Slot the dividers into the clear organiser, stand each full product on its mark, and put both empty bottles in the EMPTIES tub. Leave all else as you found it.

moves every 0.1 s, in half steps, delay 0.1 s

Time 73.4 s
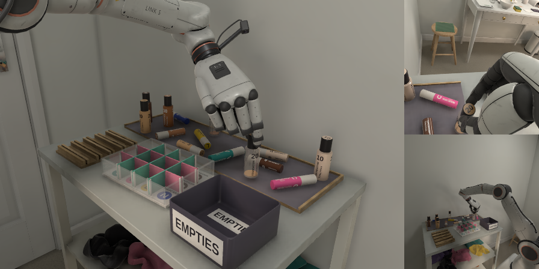C522 R527571416534594509523501403008t521545676i522586677m510564589r485561580l469559572e435497357

R499504497500502500500
R499512497
R500514500
R500512500
R499506497
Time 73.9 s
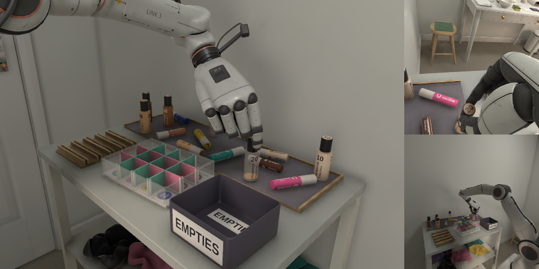C522 R527573417534594508522500403008t521545676i522586677m510564589r485561580l469559572e436497358

hold
hold
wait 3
R498500499
hold
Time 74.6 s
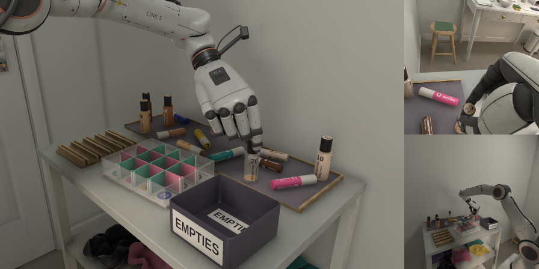C522 R527574416534594508522501403008t522546676i522586677m510564589r485561580l469559572e436497358

hold
R501500498
hold
Rt500508498i501492498
Rt500503499i500497499
R499498497t500499500i500501500
Rt500499500i500501500
Rt500498500i500502500
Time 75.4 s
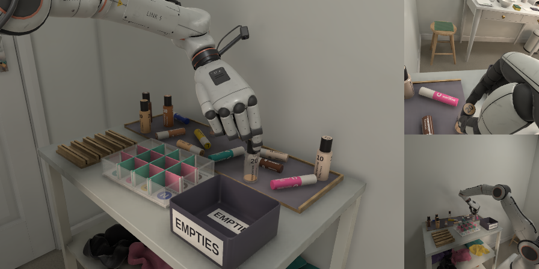C522 R527574416534594508522500403010t521544676i522587678m510564589r485561580l469559572e436497358

Rt500498500i500502500
R501496498t500494500i499506500m500499502r500499502l500499502
R501490498t500490500i499510500m500500503r500498506
R498482499i499509500m500499510r500499505l501497507
R497464501500498500500m500499507r500498509l501499504
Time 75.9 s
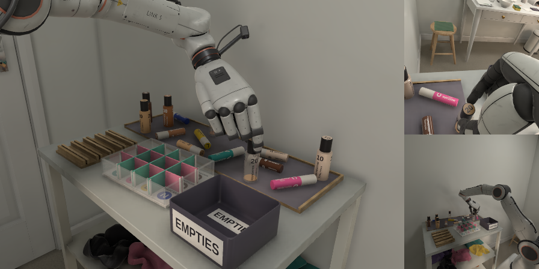C522 R527572417534594508523501403025t521534676i521598678m510563594r486559585l469557576e435497358

R494448504500494500500i500502500m500496507l502497505
R488446513500484500500m499498505r500499506l501498504
R483458521500472500500l501498504
R480482529500466500500m500501503r500500502
